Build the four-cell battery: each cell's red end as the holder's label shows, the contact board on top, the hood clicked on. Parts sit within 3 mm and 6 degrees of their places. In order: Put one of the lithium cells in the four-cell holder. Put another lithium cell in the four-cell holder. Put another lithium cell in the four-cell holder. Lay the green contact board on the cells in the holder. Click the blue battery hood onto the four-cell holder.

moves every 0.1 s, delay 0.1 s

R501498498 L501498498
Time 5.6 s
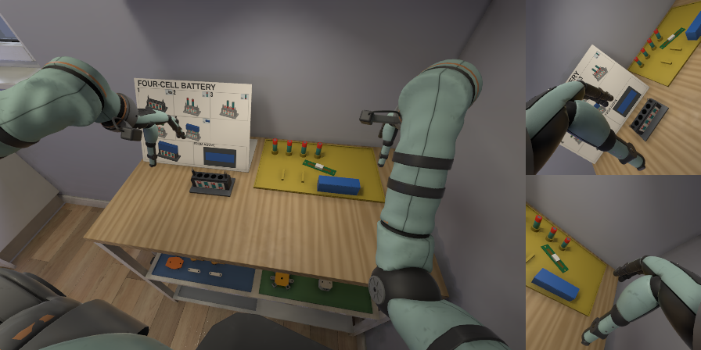C549 R567585345500600500537500593081t513490603i518589604m503590605e554594274 L447582344500600500463500407081t513510603i518411604m503410605e378553282 E522544

Re506500500
R500499499e514501500
Re519501500
Re516501500
L500498499
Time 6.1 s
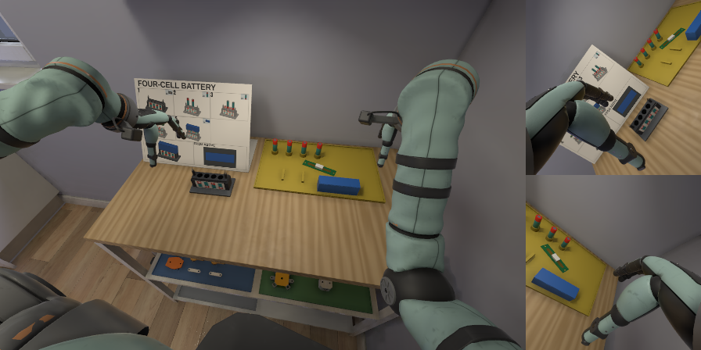C549 R567585345500600500537500593081t513490603i518589604m503590605e560595274 L447582344500600500463500407081t513510603i518411604m503410605e378553282 E522544

R501498498
hold
hold
hold
B500502504
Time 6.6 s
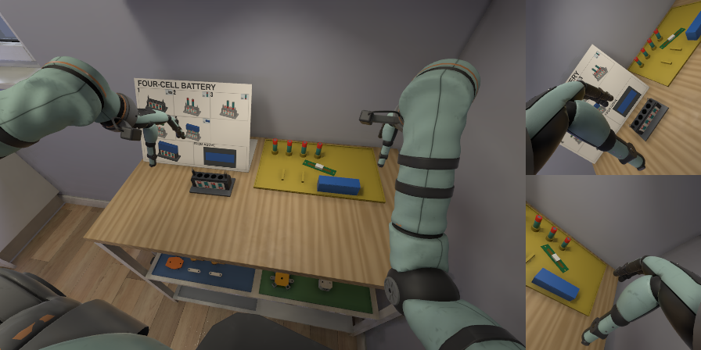C549 R567585345500600500537500593081t513490603i518589604m503590605e561595274 L447582344500600500463500407081t513510603i518411604m503410605e378553282 E522544

B501507514
B502514527
B502520539
B502526550
B502531560
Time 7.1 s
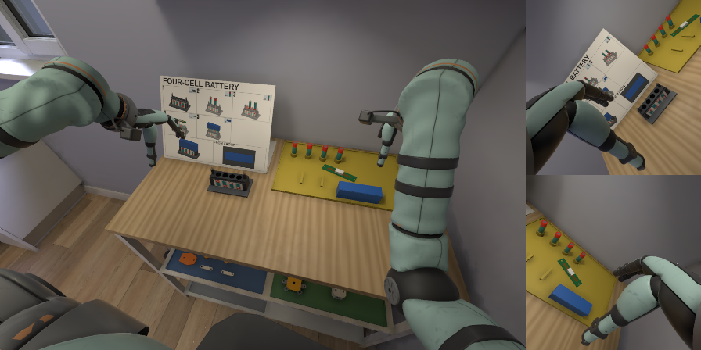C549 R567585345500600500537500593081t513490603i518589604m503590605e559595274 L447582344500600500463500407081t513510603i518411604m503410605e377553282 E522544

B502534568
B503537572
B503538573
B502537573
B502535570
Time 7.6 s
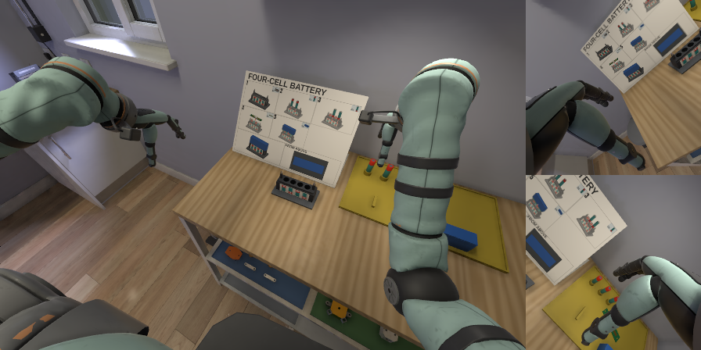C549 R567585344500600499537500593081t513490603i518589604m503590605e560595273 L447582344500600499463500407081t513510603i518411604m503410605e378553281 E522544

B502533563
B502529555
B502523545
B502516533
B501510519
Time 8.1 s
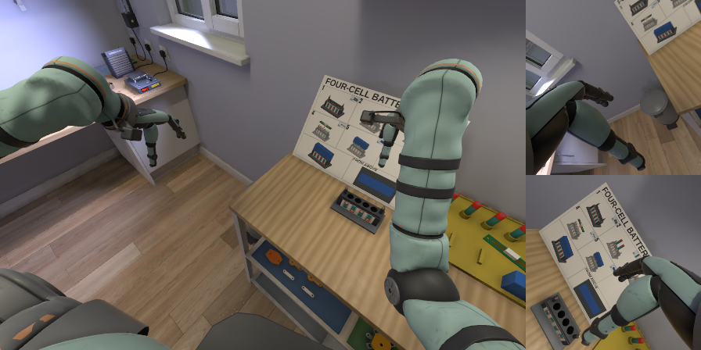C549 R568585344500600500537500593081t513490603i518589604m503590605e562595273 L448582344501600500463500407081t513510603i518411604m503410605e380553281 E522544

hold
hold
hold
hold
hold
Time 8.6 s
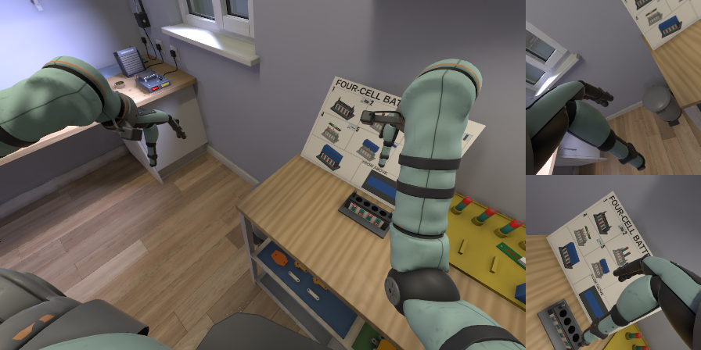C549 R567585345500600500537500593081t513490603i518589604m503590605e560595274 L447582344500600500463500407081t513510603i518411604m503410605e378553282 E522544

hold
hold
hold
hold
E489499
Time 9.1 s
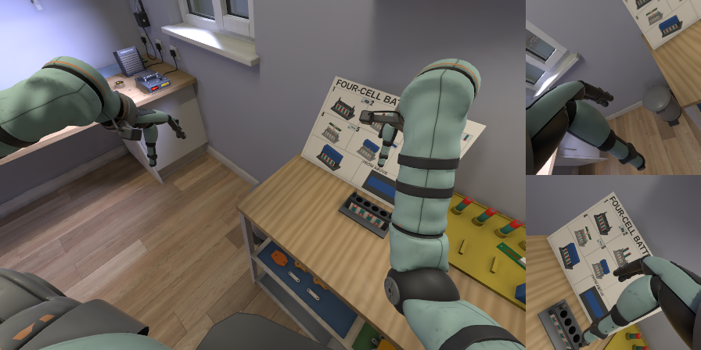C549 R567585345500600500537500593081t513490603i518589604m503590605e561595274 L447582344500600500463500407081t513510603i518411604m503410605e378553282 E522544

E463497
E429494
E398492
E378490
E374489
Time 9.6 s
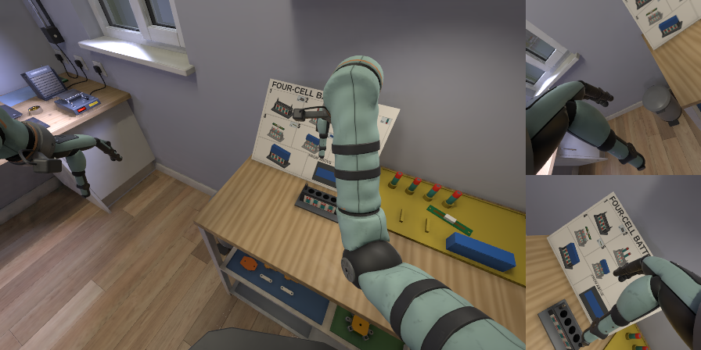C547 R519585360500600500500500600081t513490603i518589604m503590605e540595292 L408582314500600500501500400081t513510603i518411604m503410605e368553230 E500542

E386490
E413493
E448496
hold
hold
